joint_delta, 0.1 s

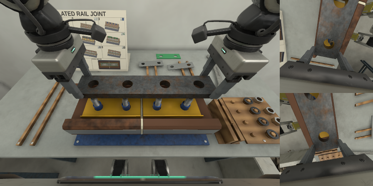R joints 100 59 -82 129 -75 99 -19, 327 -204 204, 0 0 -100, 100 0 0, 72. L joints 123 50 -107 128 -68 84 -16, 327 166 206, 0 0 -100, -100 0 0, 72. Torso joints 374. Base. Head 0 53. Camera 116 0 439, 60 0 -80, 0 -100 0

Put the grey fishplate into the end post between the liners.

R502492515528517500537490 L513529504530509510505490 T502 B500500500
